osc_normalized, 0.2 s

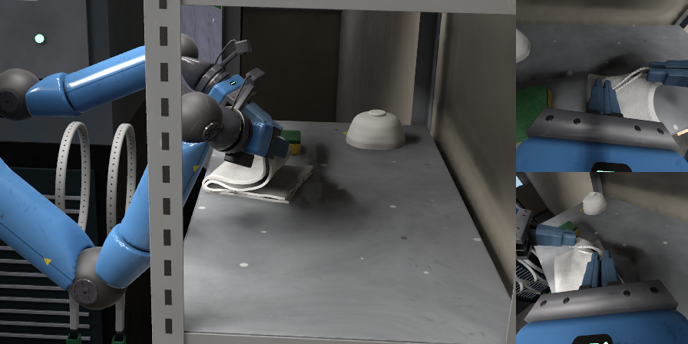R 538 -541 1457, 89 17 -42, 19 -98 0, 7. L 607 -453 1450, 35 -77 -54, -91 -41 -1, 4. Camera -360 -1473 1885, 64 69 -34, 74 -67 2

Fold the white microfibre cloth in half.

[0.014, -0.034, -0.113, -0.006, 0.048, -0.044, 0.99, 0.011, -0.026, -0.088, -0.010, 0.004, 0.008, 1.00]
